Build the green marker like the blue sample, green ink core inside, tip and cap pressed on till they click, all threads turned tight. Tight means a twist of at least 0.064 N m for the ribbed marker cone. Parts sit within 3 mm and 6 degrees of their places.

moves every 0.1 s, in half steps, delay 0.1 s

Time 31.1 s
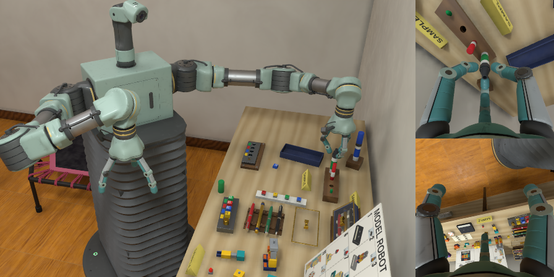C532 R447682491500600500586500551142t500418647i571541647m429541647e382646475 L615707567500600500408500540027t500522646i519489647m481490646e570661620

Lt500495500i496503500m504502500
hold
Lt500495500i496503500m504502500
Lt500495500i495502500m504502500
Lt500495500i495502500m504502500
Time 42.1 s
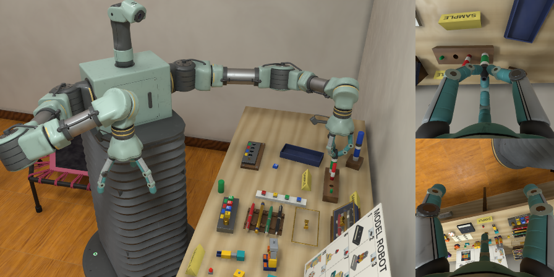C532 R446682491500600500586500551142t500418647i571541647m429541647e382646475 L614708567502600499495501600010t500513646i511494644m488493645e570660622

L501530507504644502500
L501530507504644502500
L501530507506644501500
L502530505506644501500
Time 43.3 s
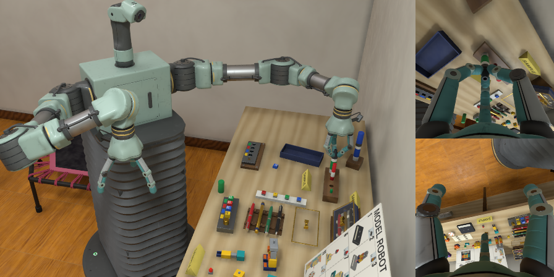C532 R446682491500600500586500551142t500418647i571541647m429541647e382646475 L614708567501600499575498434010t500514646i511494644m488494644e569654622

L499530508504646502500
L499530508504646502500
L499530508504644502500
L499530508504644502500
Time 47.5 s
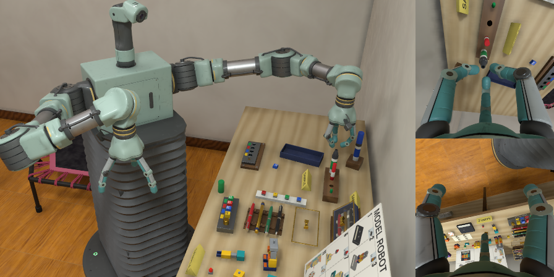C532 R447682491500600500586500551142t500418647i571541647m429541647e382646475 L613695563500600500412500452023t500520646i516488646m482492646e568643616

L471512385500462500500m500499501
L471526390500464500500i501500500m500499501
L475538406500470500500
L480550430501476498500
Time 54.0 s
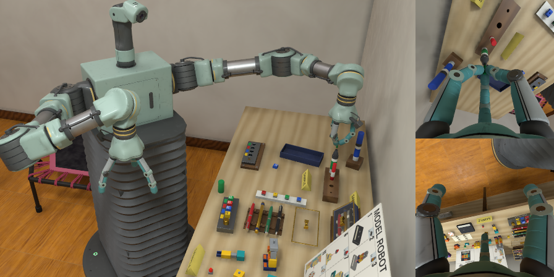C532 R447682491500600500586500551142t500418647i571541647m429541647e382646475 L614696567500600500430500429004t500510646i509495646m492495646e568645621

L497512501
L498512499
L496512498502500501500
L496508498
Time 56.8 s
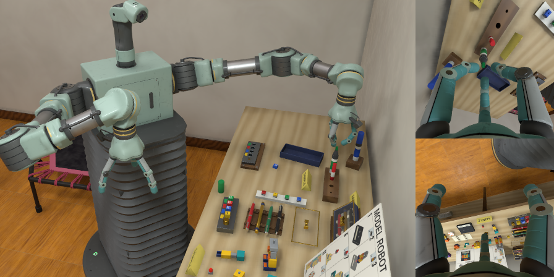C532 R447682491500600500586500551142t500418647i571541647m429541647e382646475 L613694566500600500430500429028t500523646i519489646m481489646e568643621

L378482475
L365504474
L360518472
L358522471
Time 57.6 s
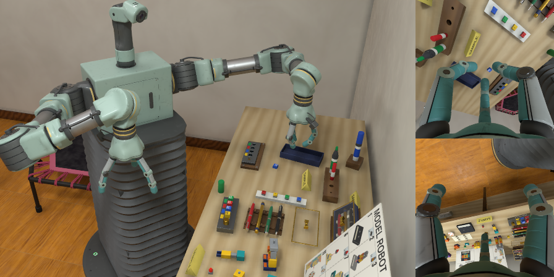C532 R447682491500600500586500551142t500418647i571541647m429541647e382646475 L574693558501600501430501429033t500524646i521488646m479488646e568645627

L360524472
L360524472
L358524471
L358524471
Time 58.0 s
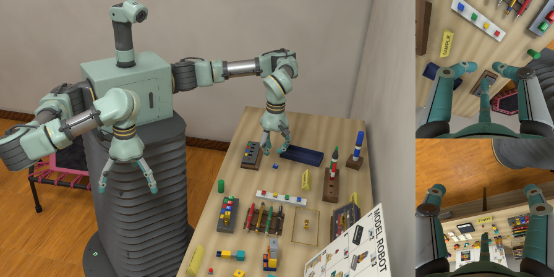C532 R447682491500600500586500551142t500418647i571541647m429541647e382646475 L549698553501600501430501429033t500524646i521488646m479488646e569647618

L360524472
L361526473
L373534476
L389544480
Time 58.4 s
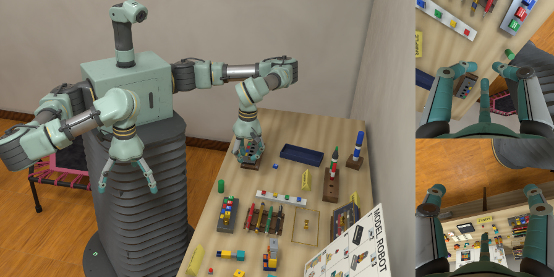C532 R447682491500600500586500551142t500418647i571541647m429541647e382646475 L527702548501600501430501429033t500524646i521488646m479488646e567649602

L415558485
L439566489
L465564496
L481556498
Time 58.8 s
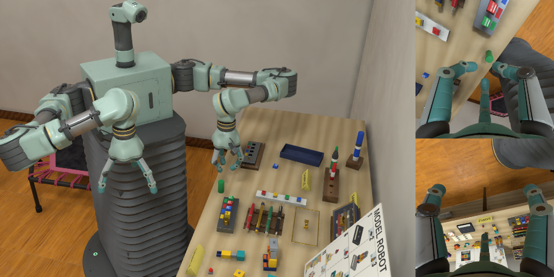C532 R447682490500600500586500551142t500418647i571541647m429541647e382646475 L515710545501600501430501429033t500524646i521488646m479488646e565654593

L493536501
hold
hold
hold
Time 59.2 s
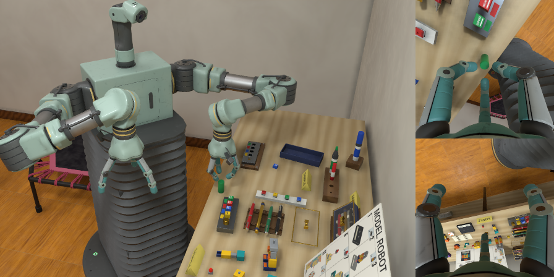C532 R447682491500600500586500551142t500418647i571541647m429541647e382646475 L513717545500600501430500429033t500524646i521488646m479488646e565659591

hold
hold
hold
L500498500
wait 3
L498510504
L499524506498500499500
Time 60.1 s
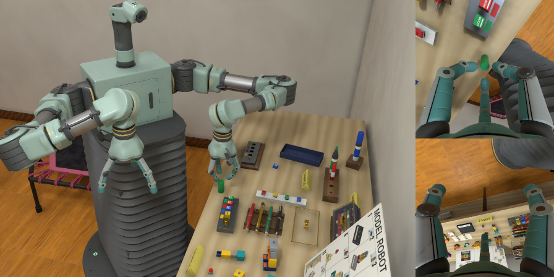C532 R447682491500600500586500551142t500418647i571541647m429541647e382646475 L513718545500600501430500429033t500524646i521488646m479488646e565659591

L499534506
L498536504
L498534504
L499530502
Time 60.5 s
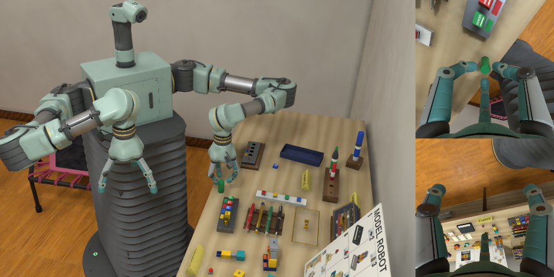C532 R447682491500600500586500551142t500418647i571541647m429541647e382646475 L513723545500600500430500429033t500524646i521488646m479488646e565663592

L499522502
hold
hold
hold
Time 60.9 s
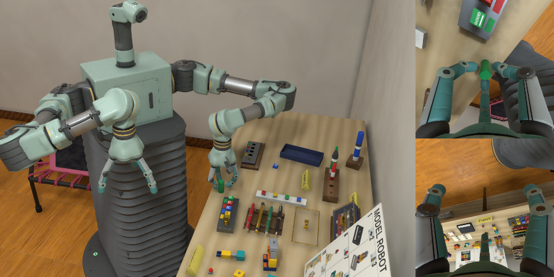C532 R447682491500600500586500551142t500418647i571541647m429541647e382646475 L513727545500600500430500429033t500524646i521488646m479488646e565665592

hold
Lt500496500i497502500m504502500
hold
Lt500496500
Lt500496500i497502500m504502500
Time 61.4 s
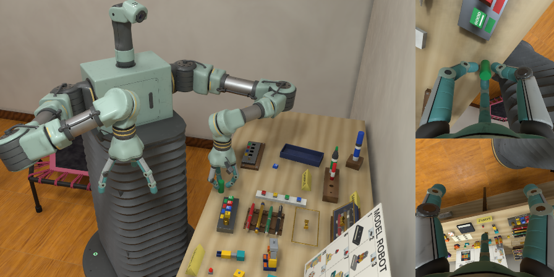C532 R447682491500600500586500551142t500418647i571541647m429541647e382646475 L513727546500600500430500429026t500521646i518489646m482490646e565665592

Lt500496500i497502500m504502500
Lt500496500i497502500m504502500
Lt500495500i497502500m504502500
Lt500496498i495503498m505503497
Lt500487493i483510490m517510489
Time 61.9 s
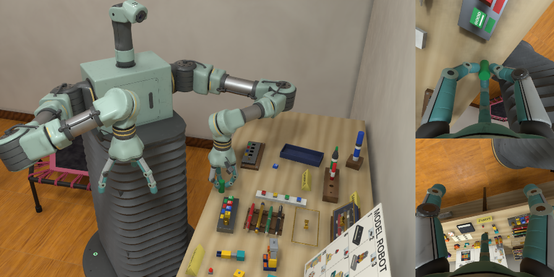C532 R447682491500600500586500551142t500418647i571541647m429541647e382646475 L513727546500600500430500429019t500517647i516491647m485491647e565665592

Lt500478487i472516480m528516479
L497486501t500476485i470517477m530517477
L497468501
L501440503t500482490i477513485m523513485
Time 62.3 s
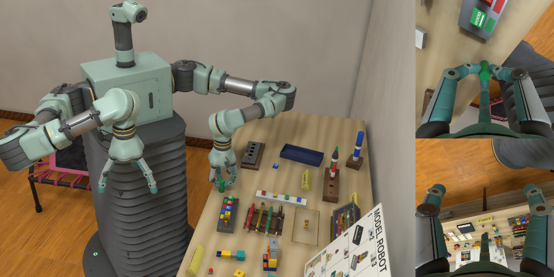C532 R447682491500600500586500551142t500418647i571541647m429541647e382646475 L513726546500600500430500429015t500515645i514492645m487492645e565664592

L507414503t500484492i480512487m521512487
L527400507
L554398512m522512486
L585410521
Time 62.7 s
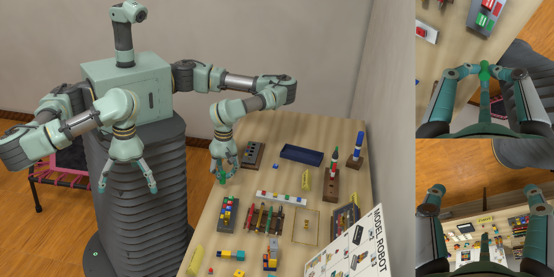C532 R447682491500600500586500551142t500418647i571541647m429541647e382646475 L515713546501600500430500429015t500515646i514491645m486493646e566655596

L611426526
L626440531
L633450531
L634454532502500501500
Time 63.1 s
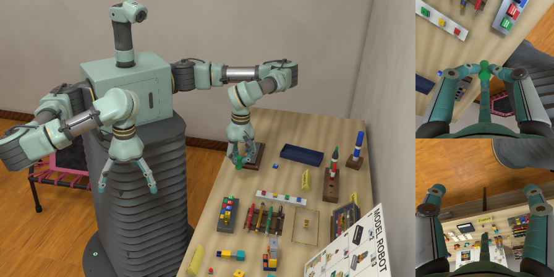C532 R447682491500600500586500551142t500418647i571541647m429541647e382646475 L530703549500600500430500429015t500515646i514491645m486493646e568649608

L637456531
L637456531
L637454531t500484491i480513487m522511486
L634454532
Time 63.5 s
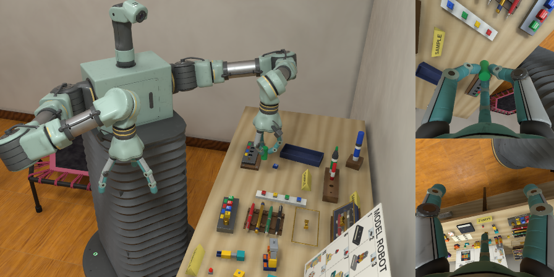C532 R447682491500600500586500551142t500418647i571541647m429541647e382646475 L555695554499600500430500429015t500515646i514491645m486493646e569645623

L634454532
L634454532t500481489i477515484m525513483
L636454533t500479487i475516481m528514480
L634454532t500477485i472517478m530516477
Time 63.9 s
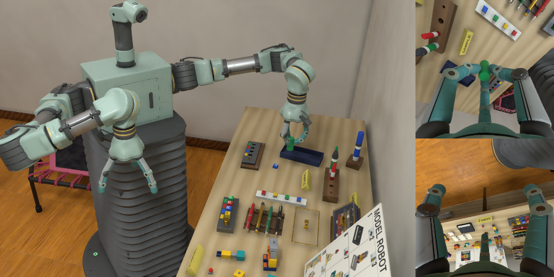C532 R447682491500600500586500551142t500418647i571541647m429541647e382646475 L574689558499600500430499429015t500515646i514492645m486492646e568643627

L634454532t500477486
L633460529
L631466530i472518478
L613488525
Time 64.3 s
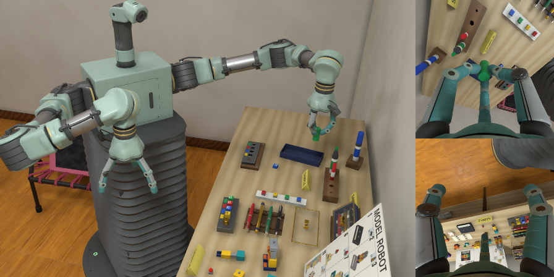C532 R447682491500600500586500551142t500418647i571541647m429541647e382646475 L599682564499600500430499429015t500514645i514491645m487492645e567638624

L589518521
L559542515
L531552509
L513544506t500483491i478515485m524513484
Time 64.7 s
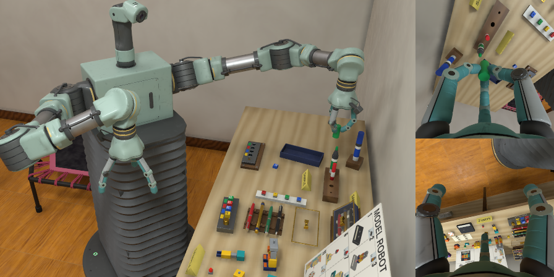C532 R447682491500600500586500551142t500418647i571541647m429541647e382646475 L613685567499600500430500429015t500514645i514492645m487492645e567639619

L503526503t500485492i480513487m522512486
hold
hold
hold
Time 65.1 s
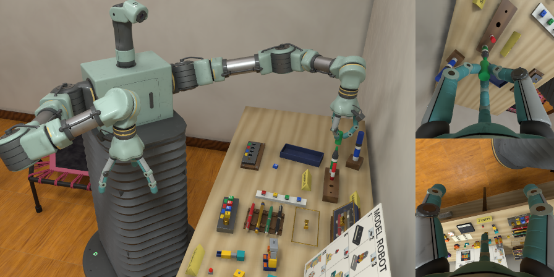C532 R447682491500600500586500551142t500418647i571541647m429541647e382646475 L614690567500600500430500429015t500515645i514492645m487492646e568641619

hold
hold
hold
L494496499
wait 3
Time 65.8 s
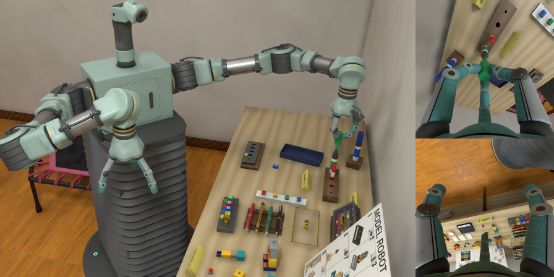C532 R447682491500600500586500551142t500418647i571541647m429541647e382646475 L614690567500600500430500429015t500515645i514492645m487492646e568641619

hold
L496502500
L496510498
L496522498
L498530499
L497538501
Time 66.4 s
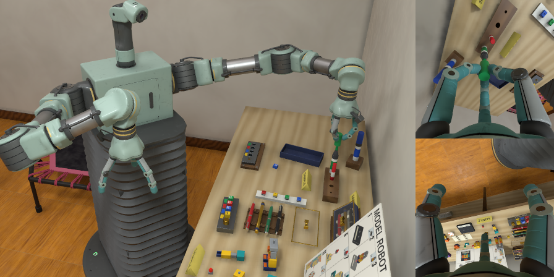C532 R447682491500600500586500551142t500418647i571541647m429541647e382646475 L614692567500600500430500429015t500515645i514492645m487492646e568642619

L497540501498500499500
L497538501
L497534503
L497522503
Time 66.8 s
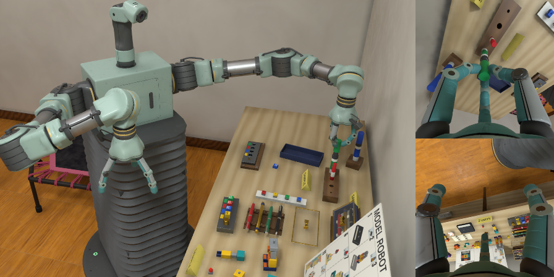C532 R447682491500600500586500551142t500418647i571541647m429541647e382646475 L614698567500600500430500429015t500515645i514492645m487492646e569645621

L497512501
hold
L496498500
hold
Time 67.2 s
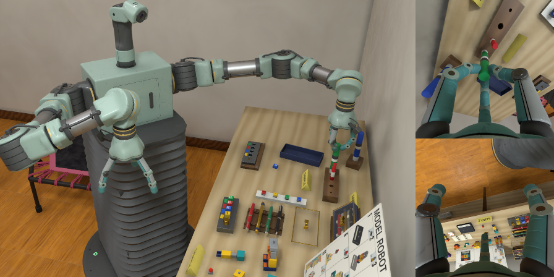C532 R447682491500600500586500551142t500418647i571541647m429541647e382646475 L614701567500600500430500429015t500515645i514492645m487492646e569647621

hold
L497504501
L497512501
L497518501
L497524501t500482490i477514484m525513484
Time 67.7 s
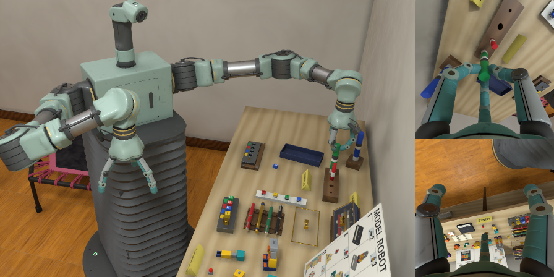C532 R447682491500600500586500551142t500418647i571541647m429541647e382646475 L614702566500600499430500429015t500515645i514492645m487492645e569647621

L498528504t500480488i474516481m527514481
L498532504t500477486i472517478m530516478
L500532504i472516479m529517478
hold
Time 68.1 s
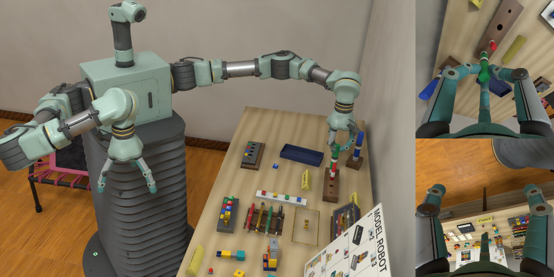C532 R446682491500600500586500551142t500418647i571541647m429541647e382646475 L613703566501600499430500429014t500514645i514492644m487492645e569648621

hold
hold
L502518505t500488494i485509492m516509491
L502506505t500499500i499500500m501500500
L502500505t500501500i501500500m499499500
